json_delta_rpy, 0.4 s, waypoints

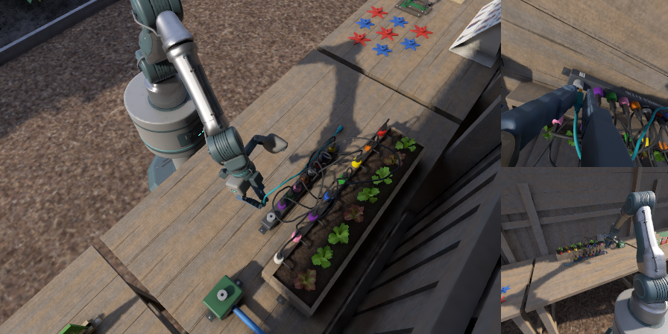R 665 -77 108, 41 15 -90, -25 97 5, 14. Base. Camera 944 -373 987, -38 34 -86, 68 73 -1

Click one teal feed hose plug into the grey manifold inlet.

{"arm": {"position": {"x": 33.6, "y": 5.8, "z": -20.1}, "rotation": {"roll": 0.0, "pitch": -1.2, "yaw": -1.2}, "grip": 0.11}}
